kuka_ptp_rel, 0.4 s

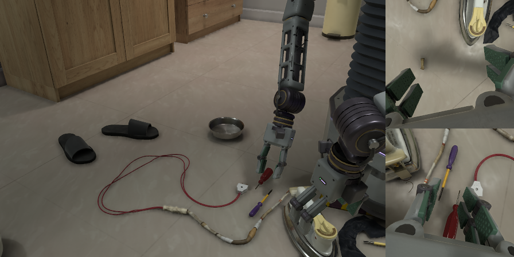R joints 21 33 -81 63 1 -16 58, 438 -209 81, 44 22 -87, 45 -89 1, 43. L joints 42 19 -65 51 61 -63 -68, 600 135 244, -2 -18 -98, -100 8 0, 112. Torso joints 17. Camera 1084 489 756, -41 -77 -49, -88 48 -2

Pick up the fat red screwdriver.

R: PTP_REL {A1 15.22, A2 2.11, A3 -20.27, A4 4.21, A5 30.27, A6 -6.70, A7 -13.00}
L: PTP_REL {A1 -0.01, A2 0.03, A3 0.00, A4 0.05, A5 -0.01, A6 0.00, A7 0.03}
